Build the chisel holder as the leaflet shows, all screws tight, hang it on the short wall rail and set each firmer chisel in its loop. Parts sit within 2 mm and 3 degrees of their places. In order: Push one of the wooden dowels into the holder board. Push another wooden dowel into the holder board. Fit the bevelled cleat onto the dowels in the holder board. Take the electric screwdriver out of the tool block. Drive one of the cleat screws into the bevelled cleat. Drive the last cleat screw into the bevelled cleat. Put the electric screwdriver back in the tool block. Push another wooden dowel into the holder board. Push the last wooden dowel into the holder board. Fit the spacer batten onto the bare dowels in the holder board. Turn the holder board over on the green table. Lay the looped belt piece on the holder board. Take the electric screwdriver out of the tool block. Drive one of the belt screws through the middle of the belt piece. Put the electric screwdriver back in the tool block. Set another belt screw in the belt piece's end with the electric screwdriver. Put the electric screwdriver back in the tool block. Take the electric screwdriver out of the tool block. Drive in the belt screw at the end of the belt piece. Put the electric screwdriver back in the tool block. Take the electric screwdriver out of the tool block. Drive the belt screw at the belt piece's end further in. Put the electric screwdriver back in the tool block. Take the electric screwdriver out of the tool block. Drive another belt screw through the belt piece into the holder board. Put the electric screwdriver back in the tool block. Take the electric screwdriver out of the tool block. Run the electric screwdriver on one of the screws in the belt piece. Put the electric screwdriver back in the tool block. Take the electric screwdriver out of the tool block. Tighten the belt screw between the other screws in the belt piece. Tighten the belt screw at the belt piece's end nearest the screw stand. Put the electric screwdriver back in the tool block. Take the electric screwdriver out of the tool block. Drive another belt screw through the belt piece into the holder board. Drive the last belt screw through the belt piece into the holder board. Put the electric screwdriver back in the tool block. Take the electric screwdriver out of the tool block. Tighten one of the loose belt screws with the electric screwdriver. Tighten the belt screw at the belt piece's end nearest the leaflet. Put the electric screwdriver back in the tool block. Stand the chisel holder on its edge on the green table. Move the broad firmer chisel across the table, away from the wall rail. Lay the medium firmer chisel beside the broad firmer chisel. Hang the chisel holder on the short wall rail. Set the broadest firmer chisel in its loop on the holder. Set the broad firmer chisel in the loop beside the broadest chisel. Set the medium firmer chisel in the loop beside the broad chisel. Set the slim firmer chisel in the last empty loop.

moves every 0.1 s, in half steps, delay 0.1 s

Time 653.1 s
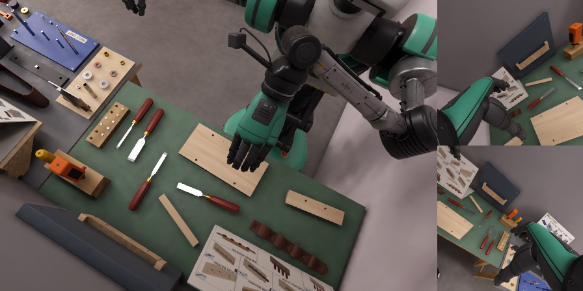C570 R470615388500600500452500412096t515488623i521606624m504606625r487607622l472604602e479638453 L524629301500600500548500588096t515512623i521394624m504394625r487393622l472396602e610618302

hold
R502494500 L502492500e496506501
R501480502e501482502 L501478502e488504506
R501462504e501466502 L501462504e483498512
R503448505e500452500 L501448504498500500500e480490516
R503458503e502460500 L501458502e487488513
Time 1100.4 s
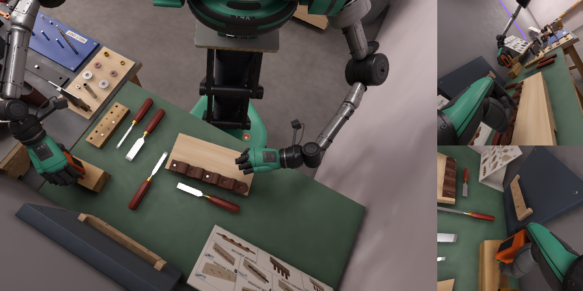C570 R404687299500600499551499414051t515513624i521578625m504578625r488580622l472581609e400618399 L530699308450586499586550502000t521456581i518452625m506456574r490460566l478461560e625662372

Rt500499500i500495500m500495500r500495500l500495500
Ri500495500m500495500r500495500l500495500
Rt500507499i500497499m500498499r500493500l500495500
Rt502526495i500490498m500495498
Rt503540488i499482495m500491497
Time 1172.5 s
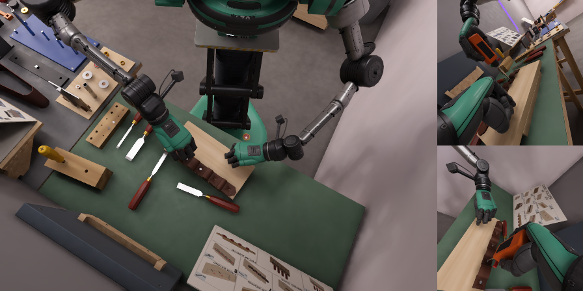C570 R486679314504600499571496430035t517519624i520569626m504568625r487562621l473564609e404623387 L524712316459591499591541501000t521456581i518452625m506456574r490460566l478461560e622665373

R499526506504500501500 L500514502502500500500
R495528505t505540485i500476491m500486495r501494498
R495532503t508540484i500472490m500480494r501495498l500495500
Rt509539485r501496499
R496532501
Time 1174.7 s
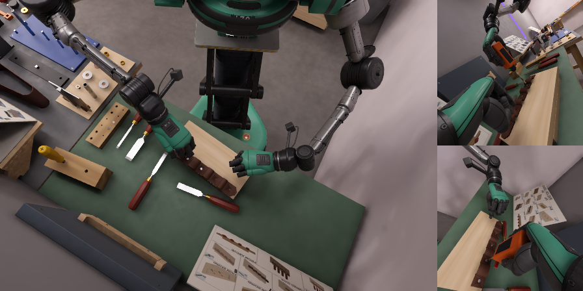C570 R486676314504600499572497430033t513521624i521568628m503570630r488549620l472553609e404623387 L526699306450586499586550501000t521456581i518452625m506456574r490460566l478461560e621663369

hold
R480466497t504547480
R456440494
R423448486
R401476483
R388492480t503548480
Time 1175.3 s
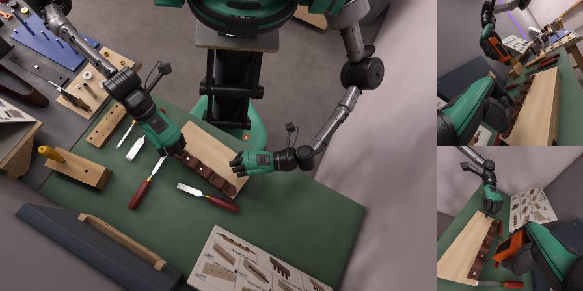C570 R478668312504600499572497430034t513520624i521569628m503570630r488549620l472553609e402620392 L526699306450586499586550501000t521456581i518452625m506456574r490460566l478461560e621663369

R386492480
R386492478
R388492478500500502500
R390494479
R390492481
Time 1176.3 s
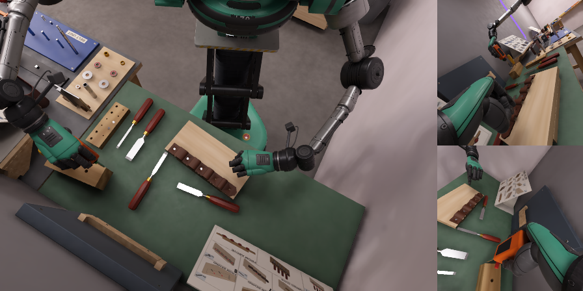C570 R419666302504600499572497430035t510519624i522568628m503570630r488550621l472553609e400618400 L526699306450586499586550501000t521456581i518452625m506456574r490460566l478461560e621663369

R437520488
R470518495
hold
R502498500
hold
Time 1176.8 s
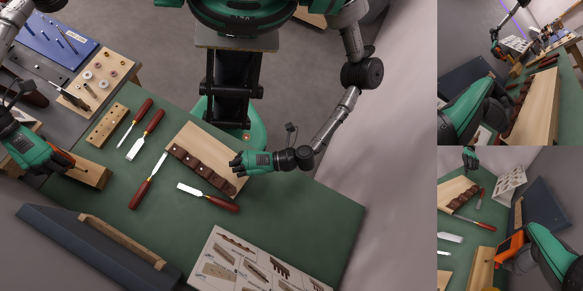C570 R405669300504600499572497430035t510519624i522568628m503570630r488550621l472553609e401618396 L526699306450586499586550501000t521456581i518452625m506456574r490460566l478461560e621663369

hold
hold
R503500503
R505504505
R505508505
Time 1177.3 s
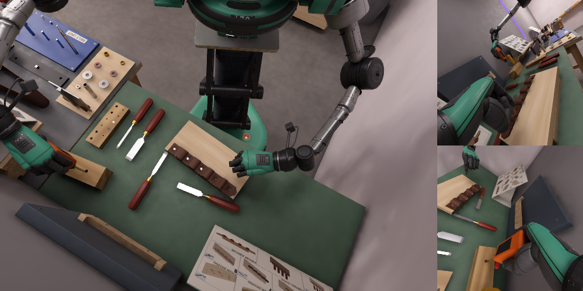C570 R405669300503600499572497430035t510519624i522568628m503570630r488550621l472553609e401618396 L526699306450586499586550501000t521456581i518452625m506456574r490460566l478461560e621663369

R501510504
R500512502
R500512500
R500506500
hold
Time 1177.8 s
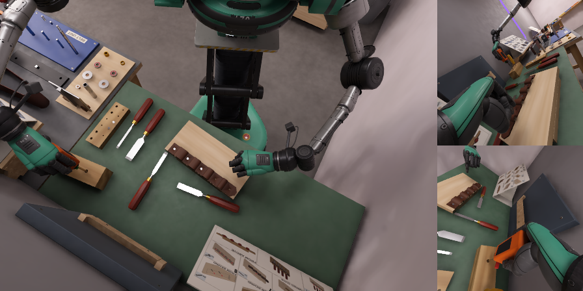C570 R405673300503600499572497430035t510520624i522568628m503570630r488550621l472553609e400619396 L526699306450586499586550501000t521456581i518452625m506456574r490460566l478461560e621663369

hold
R500520502
R500542502
R500554502500500502500
R498548501
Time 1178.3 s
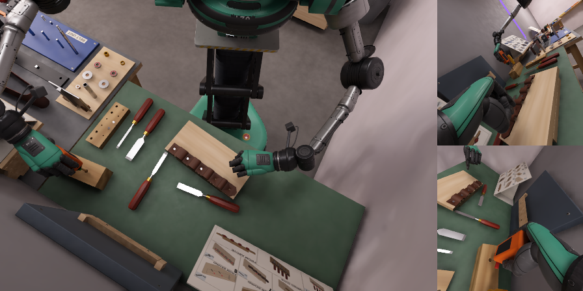C570 R405679300504600499572497430035t510520624i522568628m503571630r488550621l472553609e401620396 L526699306450586499586550501000t521456581i518452625m506456574r490460566l478461560e621663369

R498534501
R498518501
R498508501
R498506501
hold
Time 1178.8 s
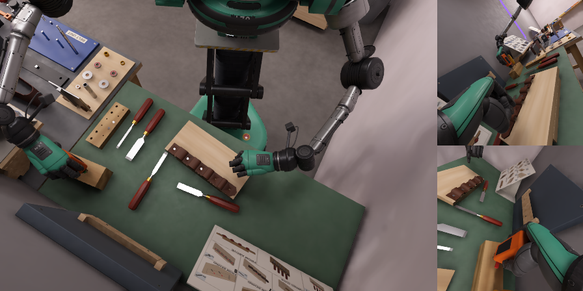C570 R405686300503600499572497430035t510520624i522569628m503571630r488551621l472553609e401622395 L526699306450586499586550501000t521456581i518452625m506456574r490460566l478461560e621663369

R500500500i498466487m502473489
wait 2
R500502502t502538488i499473491m500482493
Rt500513498i500491498m500493498
Rt500499500i500501500m500501500l500501500
Rt500499500i499501500r500502500l500502500
Rt500498500i499501500m500501500r500503500l500503500
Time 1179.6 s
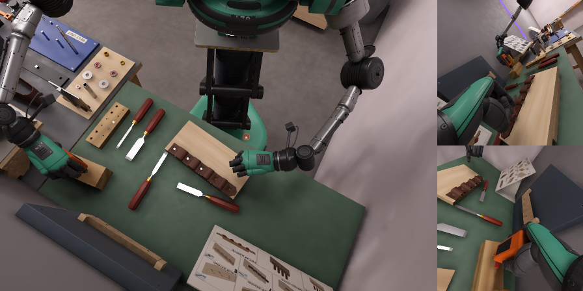C570 R405686300503600498572497430038t510518625i522570628m504572630r488551621l472553609e401622395 L526699306450586499586550501000t521456581i518452625m506456574r490460566l478461560e621663369

Rt500498499i499501499m500501499r500503500l500503500
R500502500t500497499i499504498m500504498r500509501l500507500
Rt503495499i500508497m500506496r499522501l500516500
Rt504492500i500510497m500508496r500528500l500523500
Rt503490501i500511499m500509498r500524500l500522500
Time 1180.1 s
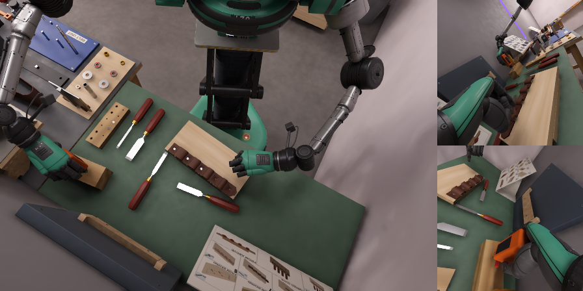C570 R405687301503600499572497430047t511514624i521576626m504577628r487562621l472563610e401622395 L526699306450586499586550501000t521456581i518452625m506456574r490460566l478461560e621663369

Rt502489501i500511500m500511499r500516500l500519499
Rt501494501m500507500r500509500l501511499
Rt501500500i500503500
Rl500501500
Rl500501500
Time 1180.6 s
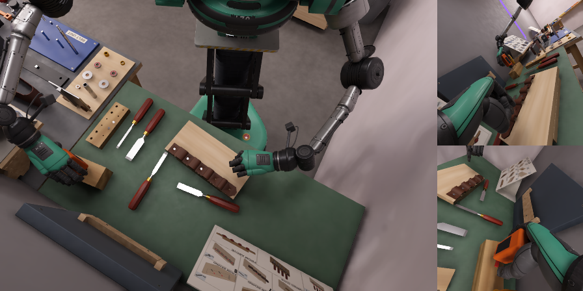C570 R405687300503600499572497430071t515504625i521590625m504590626r487590621l473591609e401622395 L526699306450586499586550501000t521456581i518452625m506456574r490460566l478461560e621663369

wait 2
R501500502501488504500
R503502503500476508500
R504504501501480506500
hold
R500504502
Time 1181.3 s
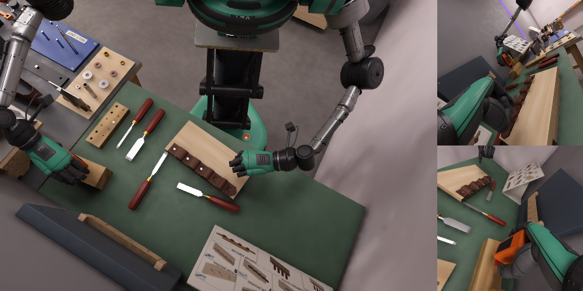C570 R405687301499600499579500439070t515504624i521590625m504590626r487590621l473592608e402623393 L526699306450586499586550501000t521456581i518452625m506456574r490460566l478461560e621663369

hold
hold
R500502500
Rt510499500
Rt518498499
Rt518498499
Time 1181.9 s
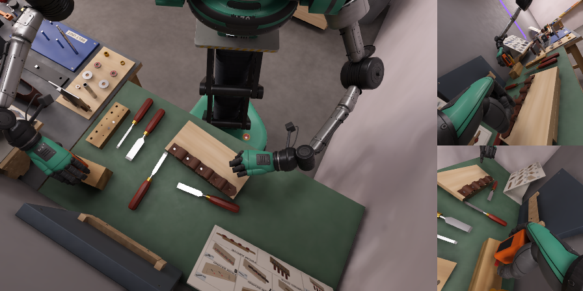C570 R405687301499600499579500439071t518504625i521590625m504590626r487590621l473592608e402623393 L526699306450586499586550501000t521456581i518452625m506456574r490460566l478461560e621663369

Rt516499498
Rt515500497
hold
Rt502500500
Rt491500502
